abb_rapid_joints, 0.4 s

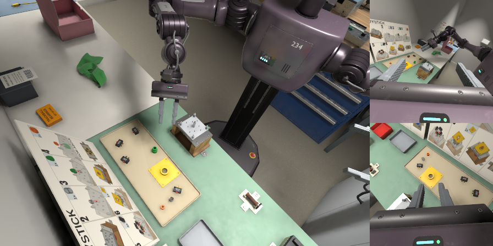R joints 75 65 -63 115 -64 -9 -76, 560 -180 183, 55 38 -74, 53 -85 -5, 30. L joints -15 73 39 107 -55 64 -103, 432 286 344, 20 -98 -7, -93 -21 28, 110. Torso joints 688. Base. Camera 927 40 756, -55 -24 -80, -56 81 15
T_ROB_R: MoveAbsJ [75.5,64.8,-62.9,114.6,-64.0,-9.0,-75.8], vmax, fine, tool0;
T_ROB_R: g_MoveTo 30.0;
T_ROB_L: MoveAbsJ [-15.4,73.4,39.3,106.7,-55.4,64.0,-103.5], vmax, fine, tool0;
T_ROB_L: g_MoveTo 110.0;
Set_torso [687.8];
Set_base [0.0,0.0,0.0];

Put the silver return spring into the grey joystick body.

T_ROB_R: MoveAbsJ [77.2,40.6,-70.7,93.8,-67.3,-22.5,-71.0], vmax, fine, tool0;
T_ROB_R: g_MoveTo 24.7;
T_ROB_L: MoveAbsJ [-15.5,73.3,39.5,106.8,-55.6,64.0,-103.6], vmax, fine, tool0;
Set_base [0.1,0.1,0.0];
